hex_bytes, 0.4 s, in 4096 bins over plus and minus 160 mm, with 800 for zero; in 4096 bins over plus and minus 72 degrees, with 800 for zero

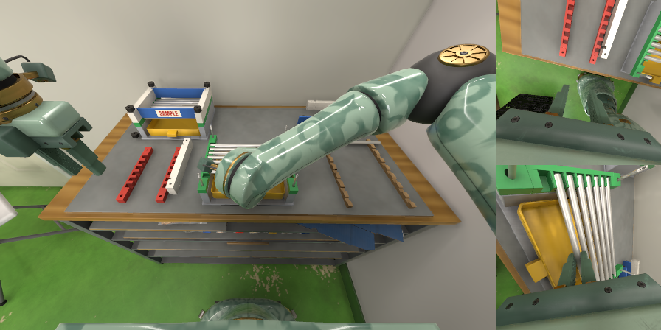R -2 366 280, 1 77 64, 1 -64 77, 11. L -300 237 191, 0 100 1, 100 0 0, 36. Base. Head 0 50. Camera 456, 0 77 64, 100 0 0

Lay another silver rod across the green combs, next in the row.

7F67F780A800800800C47800800800800800800ACA800800800800800
